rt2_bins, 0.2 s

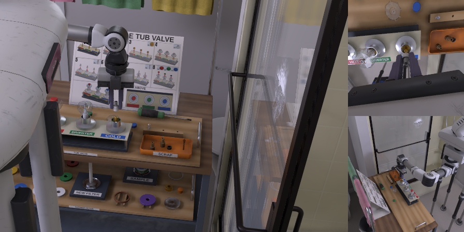R 568 -296 1000, 0 1 -100, -2 -100 -1, 16. Base. Camera -644 -339 1700, 85 -10 -52, -8 -99 7

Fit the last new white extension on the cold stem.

0 128 128 125 128 128 128 227 128 128 128
